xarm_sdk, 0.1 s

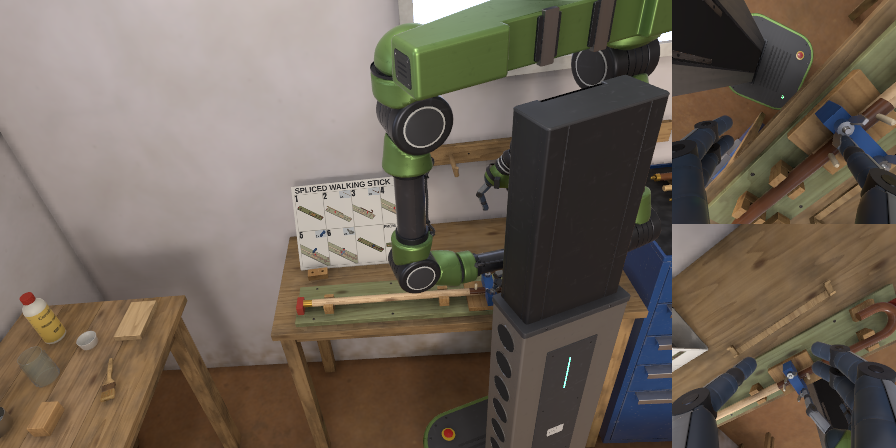R 354 -152 236, 0 0 -100, -71 -71 0, 60, tips 0 -39 145, 12 38 147, -12 38 147. L 130 -72 90, 1 0 -100, 95 30 1, 112, tips 0 66 145, 12 -63 146, -12 -62 147. Base. Camera -717 556 1171, 79 -15 -60, -29 -95 -15
right.set_servo_cartesian([354.4, -152.0, 236.0, 179.8, 0.2, -45.1])
right.set_gripper_position(401)
right.move_thumb(0.0, -38.8, 145.4)
right.move_index(11.5, 37.7, 146.7)
right.move_middle(-11.5, 37.9, 146.6)
left.set_servo_cartesian([130.3, -72.1, 89.6, 179.6, 0.2, 107.6])
left.set_gripper_position(753)
left.move_thumb(0.0, 66.0, 144.9)
left.move_index(11.5, -63.0, 146.5)
left.move_middle(-11.5, -62.5, 146.6)
base.move(0.0, 0.0, 0.0)

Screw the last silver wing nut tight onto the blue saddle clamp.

right.set_servo_cartesian([352.9, -152.0, 236.6, 179.9, 0.1, -45.1])
right.move_index(11.5, 38.0, 146.7)
left.set_servo_cartesian([129.9, -70.0, 93.4, 179.8, 0.0, 107.9])
left.set_gripper_position(562)
left.move_thumb(0.0, 37.6, 148.4)
left.move_index(11.5, -62.8, 146.1)
left.move_middle(-11.5, -63.3, 146.4)
base.move(-0.1, 0.0, 0.0)
